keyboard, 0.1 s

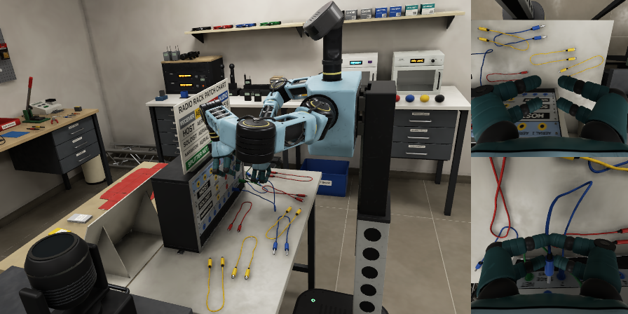R 55 705 1374, -3 100 2, -38 0 -92, 0, tips 19 -5 107, 19 6 107, -19 12 108, -19 -12 108. L -55 500 1047, 19 98 -7, -36 0 -93, 20, tips 19 18 109, 19 -18 109, -19 -18 109, -19 18 109. Base. Camera 1607, -3 38 92, 100 8 0

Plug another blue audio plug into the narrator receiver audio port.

R> a5 f1 w4
